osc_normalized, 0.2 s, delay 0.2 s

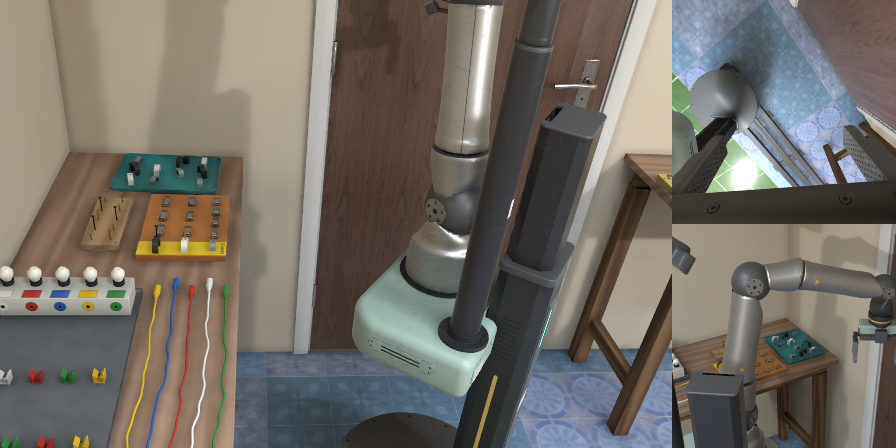R 216 -383 343, 1 1 -100, 10 -100 -1, 110. Base. Camera -283 1067 866, 40 -75 -53, -85 -52 8

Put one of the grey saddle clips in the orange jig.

[0.292, 0.173, -0.064, 0.028, -0.024, 0.141, -1.00, 0.000, 0.000, 0.000]
